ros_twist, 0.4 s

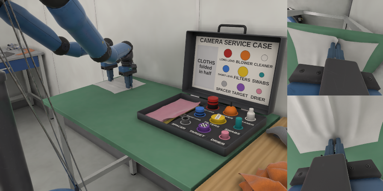R 617 3 14, 0 0 -100, 98 -20 0, 8. L 658 197 14, 0 0 -100, 98 -20 0, 2. Base. Camera -427 -980 498, 71 60 -36, 62 -78 -6

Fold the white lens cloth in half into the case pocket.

right_twist: {linear: {x: 0.001, y: 0.000, z: 0.005}, angular: {x: 0.00, y: 0.00, z: 0.00}}
right_gripper: {position: 0.007}
left_twist: {linear: {x: 0.000, y: 0.001, z: 0.006}, angular: {x: 0.00, y: 0.00, z: 0.00}}
left_gripper: {position: 0.000}
cmd_vel: {linear: {x: 0.000, y: 0.000}, angular: {z: 0.000}}
